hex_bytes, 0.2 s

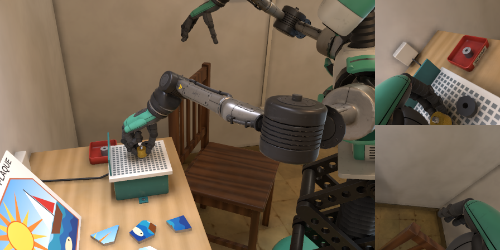R 40 296 1204, 0 100 0, -93 0 36, 96, tips 15 -12 123, 21 106 124, 4 106 125, -13 107 122, -28 104 102. L -127 486 785, 0 100 0, 98 0 -20, 16, tips 15 -30 124, 23 -60 125, 6 -61 126, -10 -43 56, -22 -42 51. Camera 593, 0 47 88, 100 1 0

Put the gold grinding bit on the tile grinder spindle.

8008008008008008000008008008008008008008008008008008008008008008008007F8820800800800FD9800800800800800800800800800800800800800800800
